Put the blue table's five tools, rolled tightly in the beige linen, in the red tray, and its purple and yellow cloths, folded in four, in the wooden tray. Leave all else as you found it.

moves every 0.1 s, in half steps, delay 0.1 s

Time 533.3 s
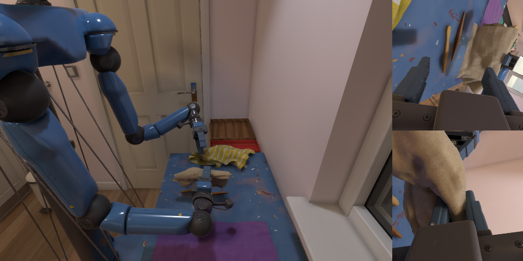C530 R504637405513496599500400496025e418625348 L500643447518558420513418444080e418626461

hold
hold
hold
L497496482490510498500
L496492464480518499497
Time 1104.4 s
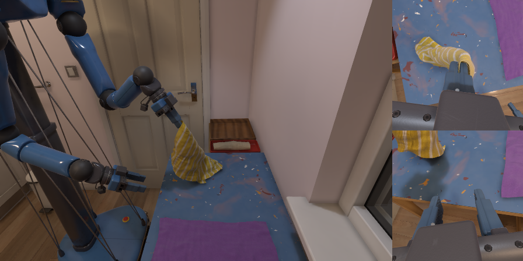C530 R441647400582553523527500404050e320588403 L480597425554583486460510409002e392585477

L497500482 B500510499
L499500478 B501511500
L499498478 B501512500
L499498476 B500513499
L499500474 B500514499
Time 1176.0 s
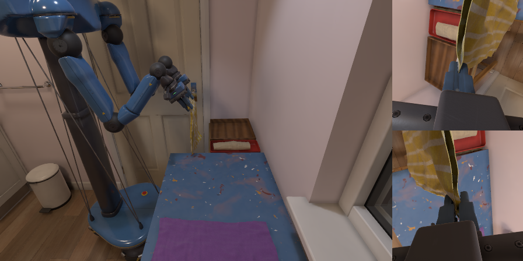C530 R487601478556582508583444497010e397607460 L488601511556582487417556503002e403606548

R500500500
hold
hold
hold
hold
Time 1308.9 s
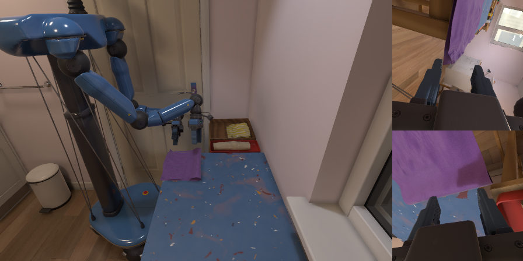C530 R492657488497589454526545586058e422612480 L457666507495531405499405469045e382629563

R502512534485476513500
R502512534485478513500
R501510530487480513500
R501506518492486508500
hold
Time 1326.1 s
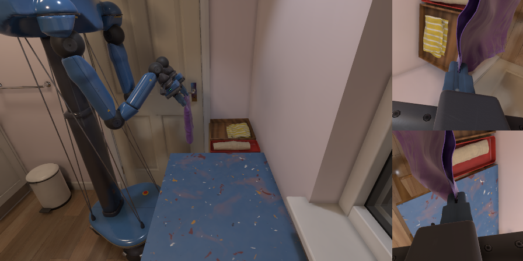C530 R478607507556583503583444497002e394608469 L479607544556583492417556504002e388610562

B515504515
B522506522
B528508527
B531509530
B533509533
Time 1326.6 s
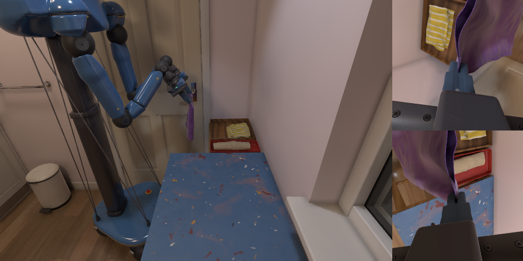C530 R489607519555583507583444503002e410608476 L487607555556583497417556497002e396610567

B533509533
B531509531
B526508527
B521506521
B515504515
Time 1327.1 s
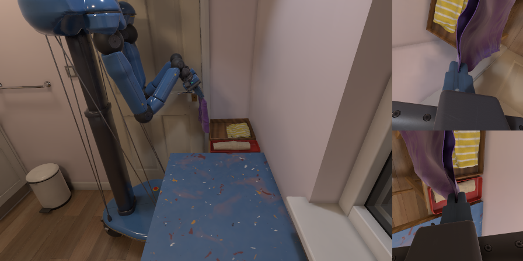C530 R504607539554583514582445513002e430608486 L499607575556583503418556488002e405610576

B507501508
hold
hold
hold
hold
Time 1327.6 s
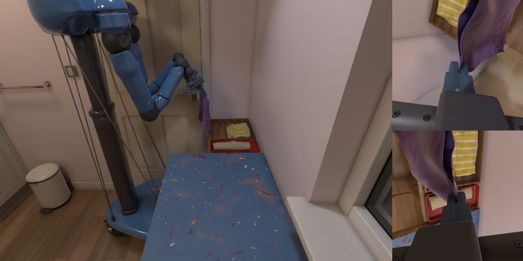C530 R506607542554583515582444514002e432608487 L499607578556583504418556486002e406610576

hold
hold
hold
hold
hold
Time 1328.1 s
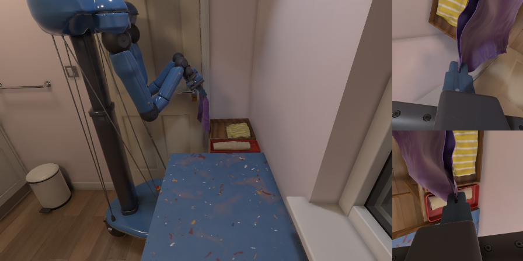C530 R507607542554583515582444514002e432608487 L500607578556583504418556486002e406610576

hold
hold
hold
hold
R486502500498506500500 L496502499502506500500
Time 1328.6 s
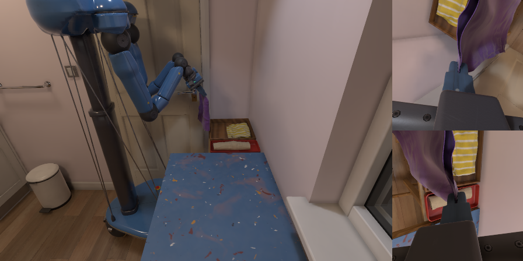C530 R506607542554583515582444514002e432608487 L500607578556583504418556486002e406610576

R470504499498514502500 L492504501502510502500
R466506498498516502500 L492506501502510502500
R470508499498516502500 L492510501502512502500
R474512500498516502500 L492514501504512503500
R478516500495516503500 L494516501504512503500
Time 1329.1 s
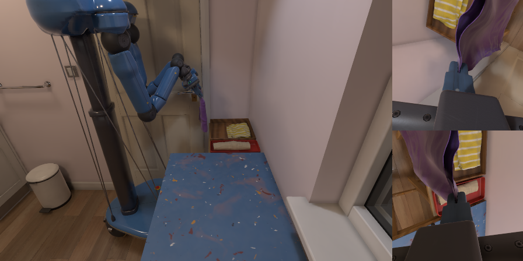C530 R499609542554584506584445505002e429608487 L498609578555584501416554495002e404610577

R482518499495516503500 L494518499502512502500
R484520497498514502500 L492520499502510502500
R486526500500508502500 L490526500502506502500
R488532500 L490530500
R490538500 L492536501
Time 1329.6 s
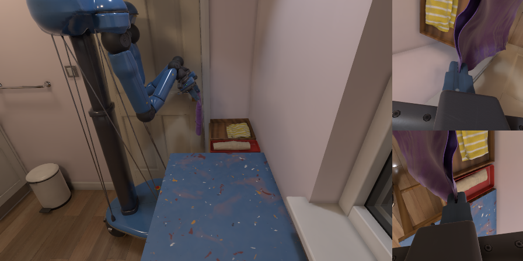C530 R494615542553585498585447497002e427609486 L496615578553585498415553503002e398611577

R490542500 L492542501
R492538499500500502500 L492540501502500502500
R498530500 L496532499
R506522501 L504522499
R512516500 L512514500
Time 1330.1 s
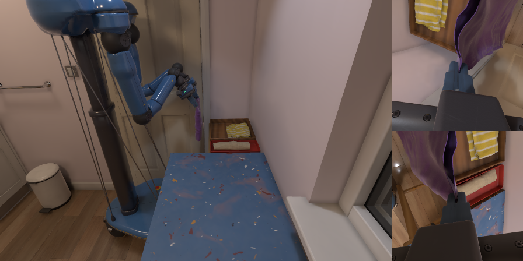C530 R493625542552585498585448497002e424610482 L494625578551586498414552504002e392610576

R522510500 L522510500
R531508499 L531508499
R535506498 L535506498
R537504498 L537504498
R537504498 L537504498
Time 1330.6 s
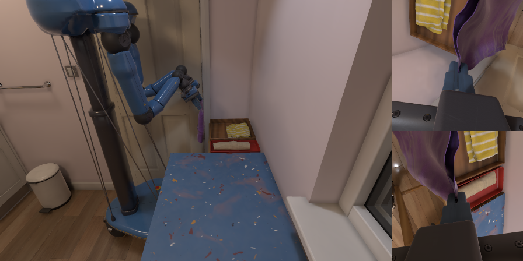C530 R501628541552586498586448497002e427609484 L503628578551586498414551504002e400611577

R535502498 L537502498
R537500498 L537500498
R539500498 L539500498498500498500
R541500499500500498500 L541502499
R543502499 L541502499
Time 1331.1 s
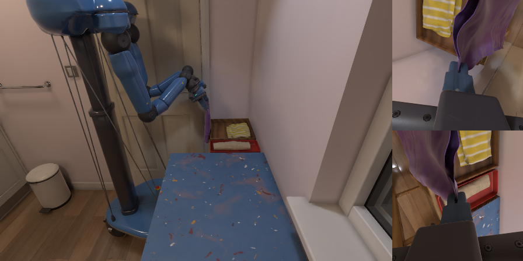C530 R512629541552585498585448497002e432608487 L514629578552585498415552503002e410610577

R543502497 L541500497
R541500497 L541500497
R539500498500500498500 L539500498500500498500
R537502498 L539502498
R537502498 L537504498
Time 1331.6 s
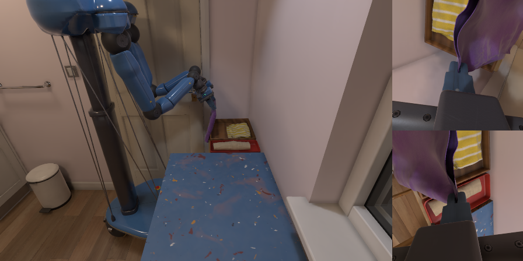C530 R523630540553585498585447497002e438606490 L524629577553585498415553503002e420608577

R535504498500500498500 L535504498
R535506498 L535504498500500498500
R533508499 L533506497
R533508499 L533510499
R533508499500500498500 L533510499500502498500
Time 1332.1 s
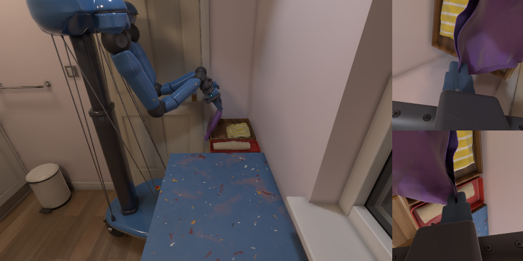C530 R533631540553585498584447497002e443604492 L534631577553585498415553503002e428606577

R531512497 L531510499
R533512497 L531510499500500498500
R531510499 L531512497
R531510499500500498500 L531512497
R531512499 L531512499
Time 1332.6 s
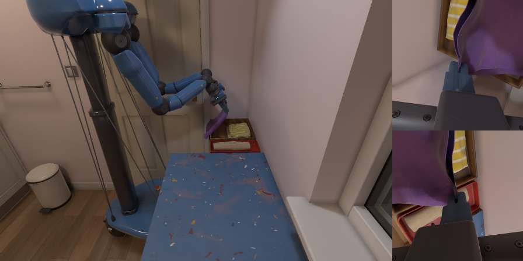C530 R542635540554584498584446497002e448602494 L543635576554584498416554504002e434603577

R529514499 L529512499500500498500
R529514499500500498500 L529514499
R527514498 L529514499
R527516498 L526514500500500498500
R529516499500500498500 L526516500
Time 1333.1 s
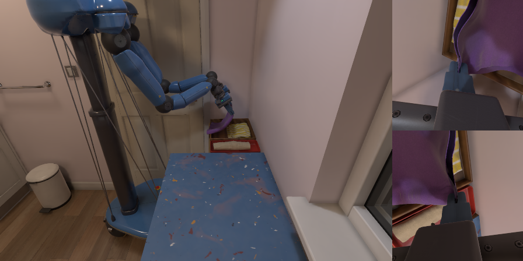C530 R550639539555583498583445497002e453599495 L552639576555584498417555504002e441600577

R527516498 L527518498
R522516500 L525516498
R514510500 L514508500
R504502499 L504502501500500498500
hold
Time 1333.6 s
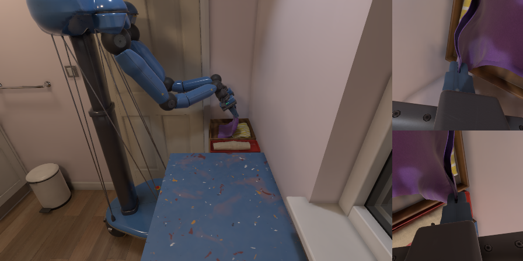C530 R556643539556583498583444497002e457597497 L558643576556583498417556504002e445598577

hold
hold
hold
R508508499 L510506500
R516514501 L518514499
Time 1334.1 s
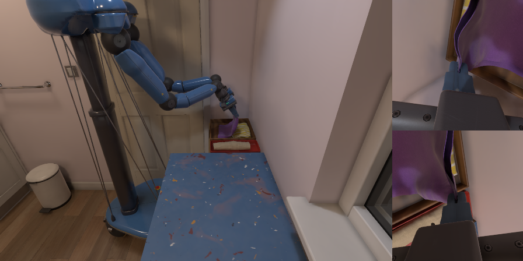C530 R557644539556583498583444497002e457597497 L558643576556583498417556504002e446598577

R518516501 L518516499
R512518500 L514518500
R508516501 L508518501
R502516500 L504516501
R496518499 L498516500500500502500
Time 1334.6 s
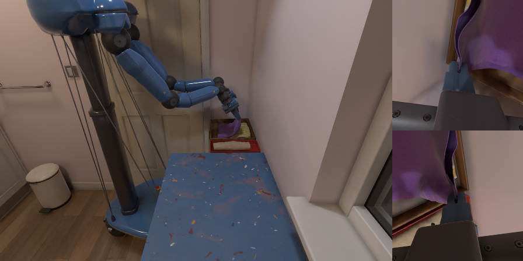C530 R560648539556583498583444497002e460595498 L562649576556583498417556504002e449595577

R490520500502500502500 L492518501499500504500
R486520502501500504500 L488520500499500504500
R480518501499500506500 L484520499501500504500
R476514500501500508500 L480514501501500506500
R471510501500500510500 L475510502500500510500
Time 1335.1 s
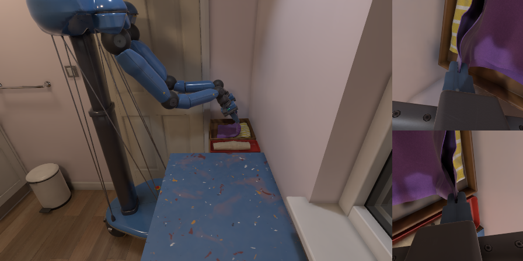C530 R556653539553585498585447497002e458596497 L559653576553585498415553504002e448596577

R467510501500502510500 L471510501500500512500
R465510502500502510500 L467510501500500510500
R467510503500500510500 L467510503500500510500
R467512501500500510500 L467512503500500510500
R467516501500500512500 L469514501500500512500
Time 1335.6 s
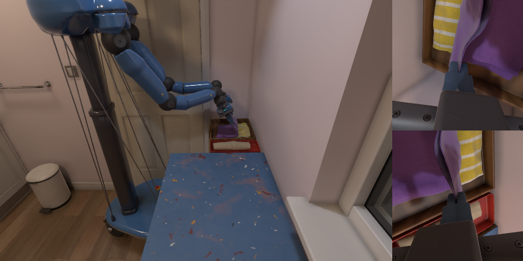C530 R547656540544590498590456496002e455598496 L551656576544590498410544503002e445598577

R469518501500500512500 L472518499502500513500
R471520501502500513500 L473520502502500513500
R471522501502500513500 L471524501500500512500
R471522501500500512500 L473524502500500512500
R473524502500500512500 L476524500500500512500
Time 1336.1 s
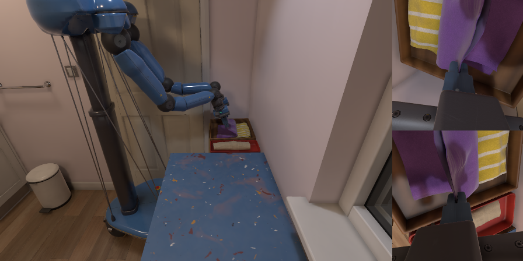C530 R538663540532595499595468496002e454599496 L542663577532595499405532504002e443599577

R476524500500500512500 L478522500500500512500
R478522500500500512500 L478522500500500512500
R480520501500500510500 L480522501500500510500
R482520501502500511500 L480522501500500510500
R482522501502500511500 L482520501500500510500
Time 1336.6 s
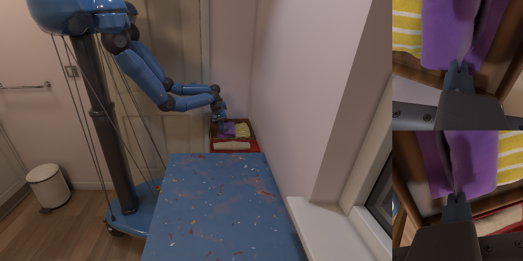C530 R533669540523597499597477496002e454598496 L537669577523597499403523504002e444598577

R486520502500500510500 L484518501500500510500
R488518500501500508500 L488518500501500508500
R490518500501500506500 L490518500501500506500
R490518500499500504500 L492516501501500504500
R494514501499500504500 L494514499499500504500
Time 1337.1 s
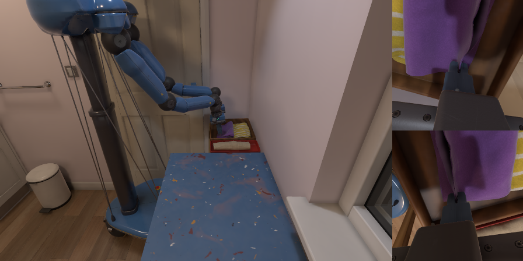C530 R529674541515599500599485496002e456597497 L533674577515599500401515504002e446597577

R496506499 L496508499
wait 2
R500500500
hold
L500500500
R498506500501500504500 L502508500501500504500
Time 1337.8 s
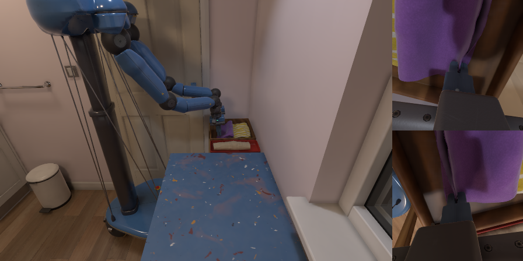C530 R528676541514599499599486496002e456597497 L532676577514599499401514504002e447597577

R496512499501500508500 L504514501501500508500
R496514499501500508500 L502514500501500508500
R498514500501500508500 L502512502501500508500
R498510500501500506500 L500510500
R498510500499500504500 L496510499499500504500
